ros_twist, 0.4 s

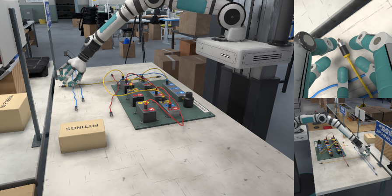R 805 -358 33, 64 -1 -77, -77 2 -64, 40, tips 0 -27 147, 27 -9 147, 16 23 147, -17 23 146, -27 -9 146. Base. Camera 791 914 437, -31 -87 -39, -94 34 0

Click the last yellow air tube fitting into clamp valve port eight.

twist: {linear: {x: -0.004, y: 0.000, z: -0.028}, angular: {x: 0.00, y: -0.01, z: 0.00}}
gripper: {position: 0.028}
thumb: {thumb_x: 0.000, thumb_y: 0.013, thumb_z: -0.001}
index: {index_x: -0.013, index_y: 0.004, index_z: 0.000}
middle: {middle_x: -0.006, middle_y: -0.010, middle_z: 0.000}
ring: {ring_x: 0.006, ring_y: -0.009, ring_z: 0.000}
little: {little_x: 0.008, little_y: 0.002, little_z: 0.000}
cmd_vel: {linear: {x: 0.000, y: 0.000}, angular: {z: 0.000}}
